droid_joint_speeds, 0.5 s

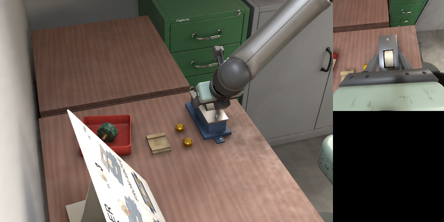R joints 36 14 29 123 -59 56 -58, 433 -204 66, 0 -62 -79, -100 -1 0, 57. Torso joints 362. Camera 806 679 774, -22 -76 -61, -96 28 0

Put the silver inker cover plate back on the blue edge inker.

[0.00, 0.00, 0.00, 0.00, 0.00, -0.01, 0.01, 0.36, 0.000]
